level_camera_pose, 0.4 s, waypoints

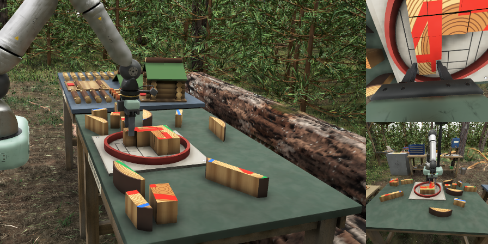R -179 431 1356, -1 100 0, 35 0 -94, 52. Base. Camera 497, 1 28 96, 100 -4 0
R455608589499600500535500406052 B500500500

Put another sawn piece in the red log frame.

R455602589
